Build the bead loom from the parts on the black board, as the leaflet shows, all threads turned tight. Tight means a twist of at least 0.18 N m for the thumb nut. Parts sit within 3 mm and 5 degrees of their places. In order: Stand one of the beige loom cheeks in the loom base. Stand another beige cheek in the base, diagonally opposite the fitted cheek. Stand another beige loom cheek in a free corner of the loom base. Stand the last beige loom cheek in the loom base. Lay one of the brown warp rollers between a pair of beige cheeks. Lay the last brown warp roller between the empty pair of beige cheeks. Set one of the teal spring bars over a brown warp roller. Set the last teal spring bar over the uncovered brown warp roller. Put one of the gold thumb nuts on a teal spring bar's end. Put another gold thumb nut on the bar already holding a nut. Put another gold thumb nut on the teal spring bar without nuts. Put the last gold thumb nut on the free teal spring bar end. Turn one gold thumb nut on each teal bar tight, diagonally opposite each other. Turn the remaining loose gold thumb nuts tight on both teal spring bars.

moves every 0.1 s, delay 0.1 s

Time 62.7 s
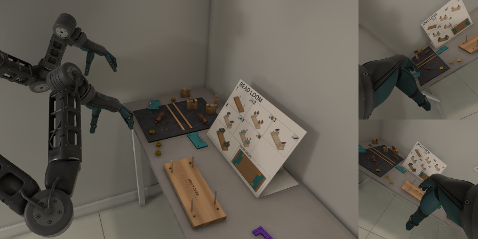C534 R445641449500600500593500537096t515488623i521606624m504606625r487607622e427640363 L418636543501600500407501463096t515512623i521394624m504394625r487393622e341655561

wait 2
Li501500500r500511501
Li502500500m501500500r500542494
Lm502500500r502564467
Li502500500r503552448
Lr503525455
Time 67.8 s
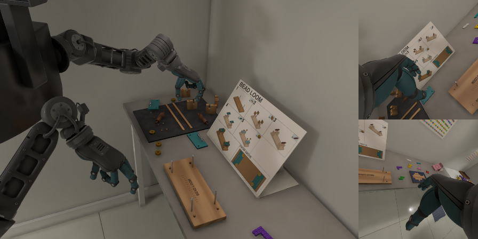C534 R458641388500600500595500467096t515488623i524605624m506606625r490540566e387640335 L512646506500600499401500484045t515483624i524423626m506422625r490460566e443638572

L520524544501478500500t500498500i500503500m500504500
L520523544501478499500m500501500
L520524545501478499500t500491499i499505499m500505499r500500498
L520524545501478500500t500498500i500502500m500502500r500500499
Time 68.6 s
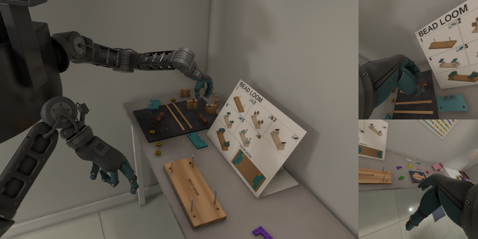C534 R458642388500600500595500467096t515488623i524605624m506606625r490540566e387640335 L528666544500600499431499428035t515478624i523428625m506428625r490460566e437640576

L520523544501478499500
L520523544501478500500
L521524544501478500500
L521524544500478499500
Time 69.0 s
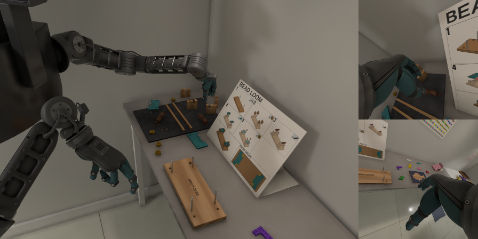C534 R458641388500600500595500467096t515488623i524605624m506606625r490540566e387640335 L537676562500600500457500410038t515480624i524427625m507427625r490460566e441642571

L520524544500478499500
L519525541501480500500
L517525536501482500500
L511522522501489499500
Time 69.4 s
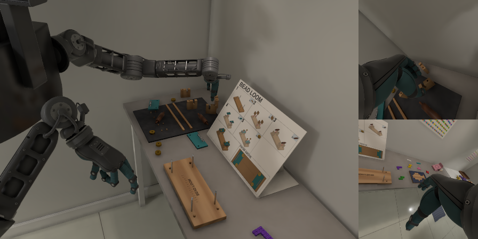C534 R458641388500600500595500467096t515488623i524605624m506606625r490540566e387640335 L544685578499600500482499402038t515480624i524427625m507427625r490460566e447643565

L504518509
L500513502
L500508500500500500500
L501503500
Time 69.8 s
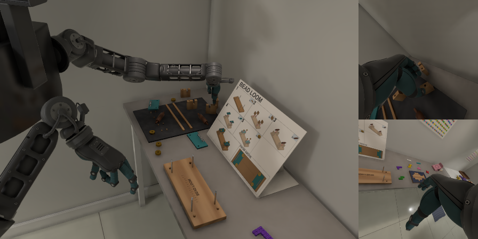C534 R458641388500600500595500467096t515488623i524605624m506606625r490540566e387640335 L545692582500600500489500401038t515480624i524427625m507427625r490460566e450644561

L501501500
hold
hold
hold
L499507499500501500500
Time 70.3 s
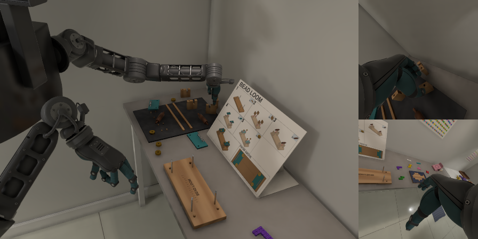C534 R458641388500600500595500467096t515488623i524605624m506606625r490540566e387640335 L545693582500600500489500401038t515480624i524427625m507427625r490460566e451644561

L497514498500503500500
L497518498
L498516499
L500515500
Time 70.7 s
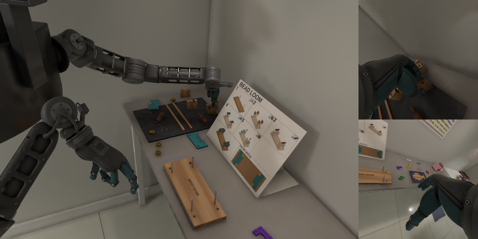C534 R458641388500600500595500467096t515488623i524605624m506606625r490540566e387640335 L545698581500600500486500401038t515480624i524427625m507427625r490460566e449645561

L500512500
L500508500
hold
hold
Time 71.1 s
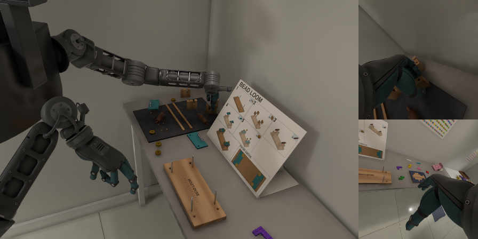C534 R458641388500600500595500467096t515488623i524605624m506606625r490540566e387640335 L545703581500600500486500401038t515480624i524427625m507427625r490460566e449647559

hold
Lt500496500i500505500m500504500
hold
Lt500496500i500505500m500504500
Lt500496500i500505500m500504500
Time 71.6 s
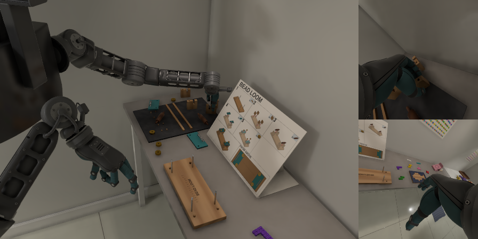C534 R458641388500600500595500467096t515488623i524605624m506606625r490540566e387640335 L545703581500600500486500401032t515477624i524430625m507430625r490460566e449647559

Li500505500m500504500
Lt500497500i500505500m500504500
Lt500497500i500505500m500504500
Lt500497500i500505500m500504500
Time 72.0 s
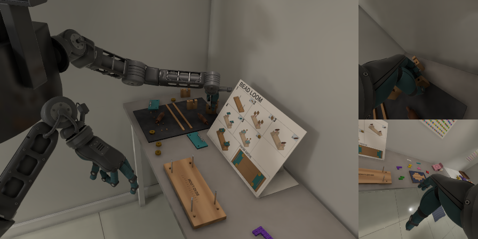C534 R458641388500600500595500467096t515488623i524605624m506606625r490540566e387640335 L545703581500600500486500401023t515473624i524437625m507435625r490460566e449647559

Lt500497500i500505500m500504500
Lt500496500i500505500m500504500
Li500505500m500504500
Lt500501500i500501499m500504500
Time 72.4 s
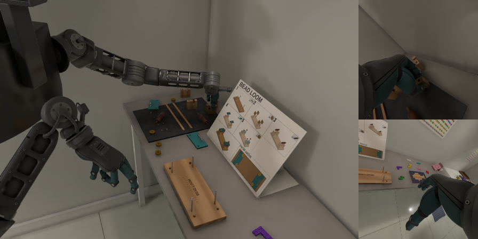C534 R458641388500600500595500467096t515488623i524605624m506606625r490540566e387640335 L545703582500600500486500401014t515470624i524442626m507440625r490460566e449647559

Li500500499m500505500
Lt500495499i499503499m499500500
Lt501489498i499505499m499501499r500499498
Lt501487497i499506499m499501498r500500497
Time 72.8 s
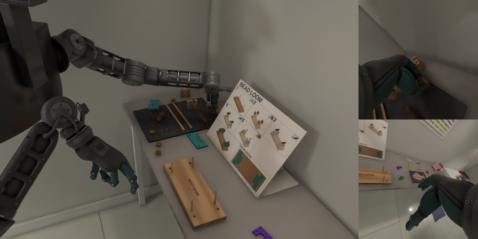C534 R458641388500600500595500467096t515488623i524605624m506606625r490540566e387640335 L545703582500600500486500401014t515472624i524443625m507443625r490460566e449647559

Li499506498m500504498
Li499507498r500500497
Lr500500497
hold
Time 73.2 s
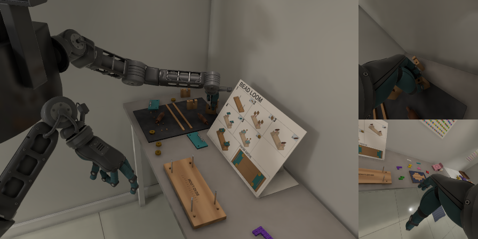C534 R458641388500600500595500467096t515488623i524605624m506606625r490540566e387640335 L545703582500600500486500401012t515469624i524443626m506441625r490460562e449647559

Lr500500497
L500493500
L500480500e500493508
L500464499r500499498e499489513
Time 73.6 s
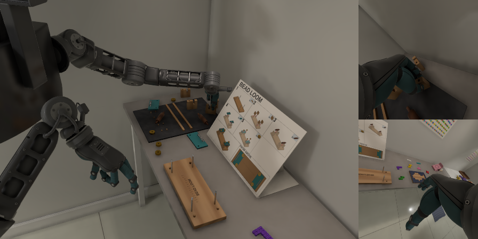C534 R458641388500600500595500467096t515488623i524605624m506606625r490540566e387640335 L545701581500600500486500401012t515469624i524443626m506441625r490460559e449646560

L499452496500501500500
L497451486500504500500
L492459471500508500500i498507497r500499498
L488474458500511501500
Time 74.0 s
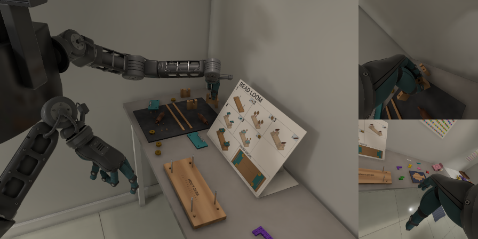C534 R458641388500600500595500467096t515488623i524605624m506606625r490540566e388640335 L544682578501600500482500402012t515469624i524443626m506441625r490459557e448642566

L486488450500513501500
L485497446500515501500
L484500445500515500500e492507500
L484501446500515500500e495506498
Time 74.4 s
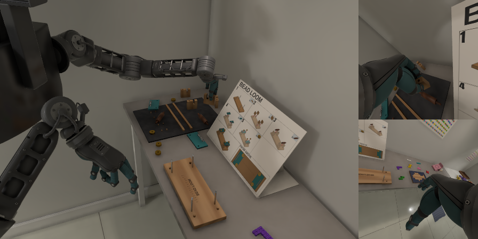C534 R458641388500600500595500467096t515488623i524605624m506606625r490540566e388640335 L539677559500600501466501406012t515469624i524443625m506441625r490458556e445645566

L485500446500515500500e498508495
L485501445500515501500e500510491
L485500445499515501500e502509489
L485500446499515500500e503508488
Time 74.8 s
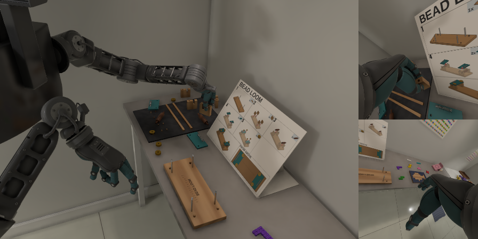C534 R458641388500600500595500467096t515488623i524605624m506606625r490540566e388640335 L531677534500600502444502417012t515469624i524443625m506441625r490458556e444649563

L485500446500514500500e504509486
L485500446500514500500e506509483
L485500445500515500500e507509481
L485500446500515500500e507509480
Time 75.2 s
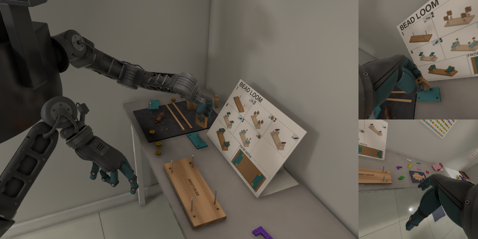C534 R458641388500600500595500467096t515488623i524605624m506606625r490540566e388640335 L526677514501600501430502429012t515469624i524443625m506441625r490458556e445651559

L485500446500515500500e507508478
L485500446499515500500e508507477
L485500447499514500500
L488502457500512500500
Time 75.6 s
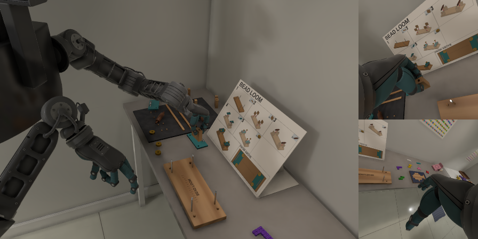C534 R458641388500600500595500467096t515488623i524605624m506606625r490540566e388640335 L520677491502600501416502445012t515469624i524443625m506441625r490458556e448655550

L492504473500508500500
L496505487
L498504494500502500500
L499503496
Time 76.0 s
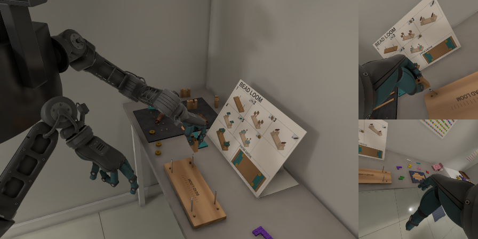C534 R458641388500600500595500467096t515488623i524605624m506606625r490540566e388640335 L516678478502600501410502456012t515469624i524443625m506441625r490458556e450657543

hold
hold
hold
L498503499499500500500
L495505499498501500500
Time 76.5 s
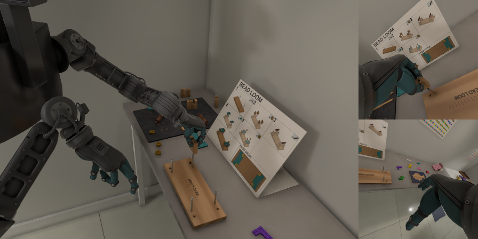C534 R458641388500600500595500467096t515488623i524605624m506606625r490540566e388640335 L516679477502600502410502457012t515469624i524443625m506441625r490458556e450657543

L495506499
L498506500499500500500
L501505500
L501504500
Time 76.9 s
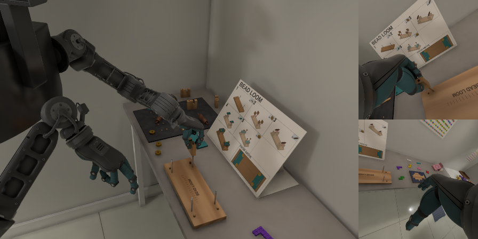C534 R458641388500600500595500467096t515488623i524605624m506606625r490540566e388640335 L514681477502600500409502458012t515469624i524443625m506441625r490458556e448658544

L500504500
L499504500
L499506500
L499507500
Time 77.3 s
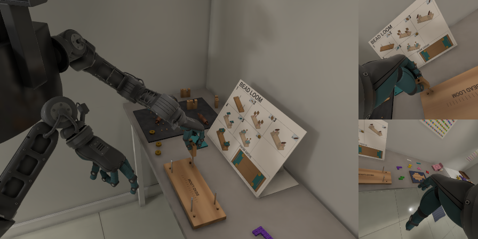C534 R458641388500600500595500467096t515488623i524605624m506606625r490540566e388640335 L515682477502600499410502457012t515469624i523444625m506442625r490458556e448659544

hold
L499504500
hold
Lt503490498i499507498r500499500
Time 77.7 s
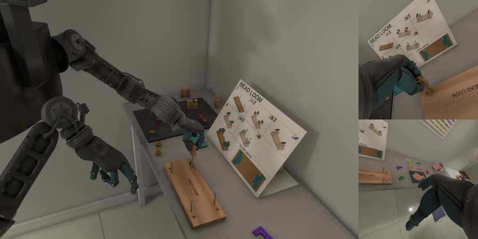C534 R458641388500600500595500467096t515488623i524605624m506606625r490540566e387640335 L515684476502600499410502457012t515469624i523444625m506442625r490458556e447659544

hold
hold
L499498501
L499493501
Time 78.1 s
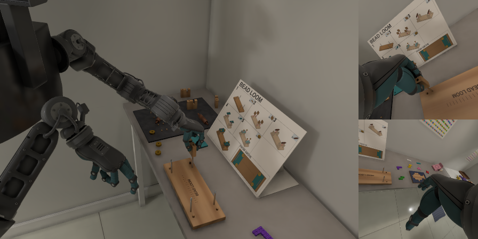C534 R458641388500600500595500467096t515488623i524605624m506606625r490540566e388640335 L515684476502600499410501457012t515470625i524444625m506442625r490457556e447659544

L500489500
L501488500
hold
L500497500
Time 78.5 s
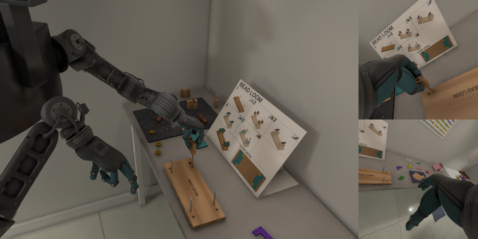C534 R458641388500600500595500467096t515488623i524605624m506606625r490540566e388640335 L514680477502600499410501457012t516470625i524444626m506442625r490457556e448658544

hold
hold
L500504500501501500500
L500508501501503500500t501489497m500502499
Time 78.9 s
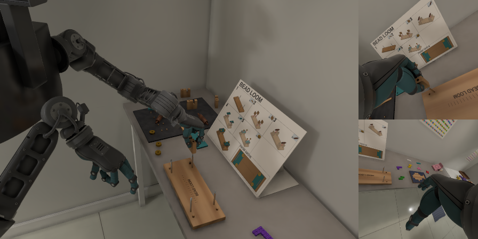C534 R458641388500600500595500467096t515488623i524605624m506606625r490540566e388640335 L514679477502600499409502458012t516470625i524444626m506442625r490457556e449658543

L500509501
L500507501
L501504501
L501502501e501497503
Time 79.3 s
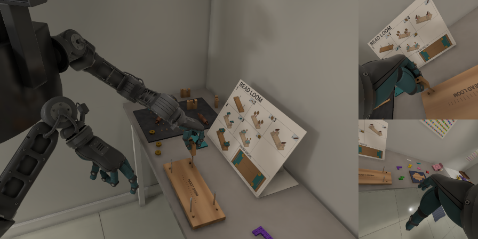C534 R458641388500600500595500467096t515488623i524605624m506606625r490540566e388640335 L514683477502600500408502460012t515470625i524444626m507441625r490457556e448658544

L500501501
L499501501
L498501499
L499501498
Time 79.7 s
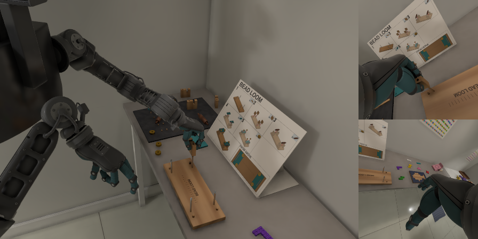C534 R458641388500600500595500467096t515488623i524605624m506606625r490540566e387640335 L514683477502600500408502460012t515470624i524444626m507441625r490457556e448658545

L500501498
L501501499
L502501500
L502501501
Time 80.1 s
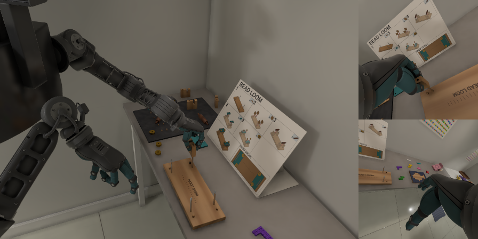C534 R458641388500600500595500467096t515488623i524605624m506606625r490540566e387640335 L515684477502600500408502460012t515470624i524444626m507441625r490457556e448658545

L500501502
hold
L498502501
L499502499
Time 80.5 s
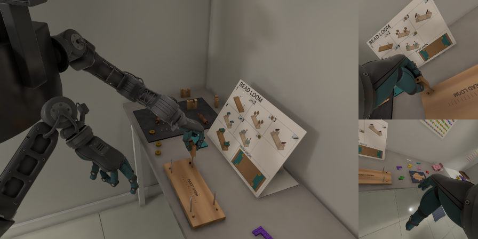C534 R458641388500600500595500467096t515488623i524605624m506606625r490540566e387640335 L515684477502600500408502460012t515470624i524444626m507441625r490457556e447658545

L500502499
L501502499
L501502500
L500502500
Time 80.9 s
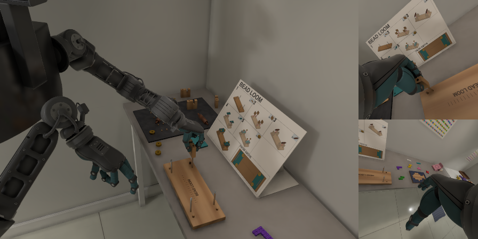C534 R458641388500600500595500467096t515488623i524605624m506606625r490540566e387640335 L515685477502600500408502460012t515470624i524444626m507441625r490457556e447658545

hold
hold
hold
L500509500500499499500
L500519500
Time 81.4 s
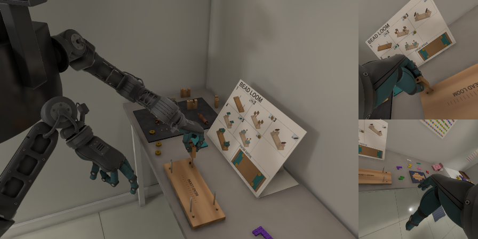C534 R458641388500600500595500467096t515488623i524605624m506606625r490540566e387640335 L514686477502600500408502460012t515470624i524444626m507441625r490457556e447658545

L499526500501498500500
L499526500501498500500
L500522499
L500517499
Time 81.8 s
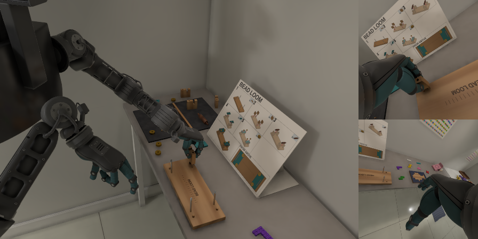C534 R458641388500600500595500467096t515488623i524605624m506606625r490540566e387640335 L514695477502600501410503458012t515470624i524444626m507441625r490457556e444661544

L500512500
L500509500
L500506500
Lt503490497i498508497
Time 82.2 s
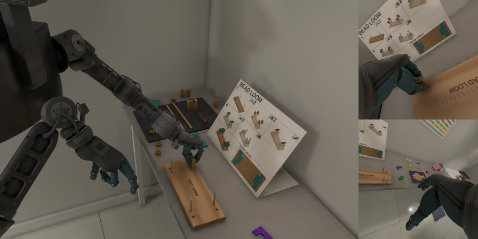C534 R458641388500600500595500467096t515488623i524605624m506606625r490540566e387640335 L515700477503600501410503457012t515470624i524444626m507441625r490457556e443662544

L500502500500499500500
hold
hold
Lt503492498i499505498m500501500
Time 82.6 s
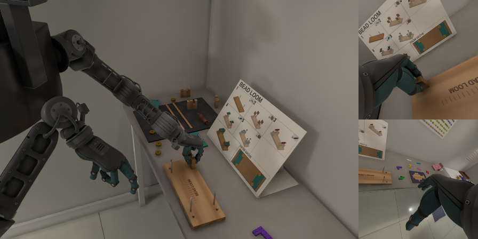C534 R458642388500600500595500467096t515488623i524605624m506606625r490540566e387640335 L515701477503600501410503457013t515470624i523444625m507441625r490457556e443662544

Lt501497499i500502499
Lt500501500i500499500m500499500
Lt500503500i500497500m500497500
Lt500505500i500495500m500494500
Lt500510500i501486500m500488500r500502504
Lt500506500i500486500m500490500r500501505
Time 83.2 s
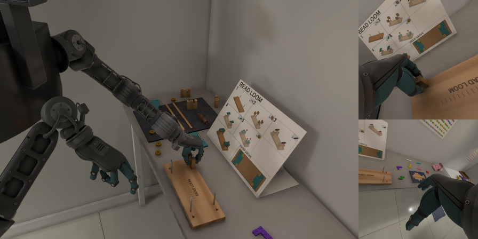C534 R458641388500600500595500467096t515488623i524605624m506606625r490540566e387640335 L515701477503600501410503457020t514474624i524441625m507437625r490457556e443662544

Lt501502500i500490500r500501506
Lr500501506
Lr500501505
Lt500499500
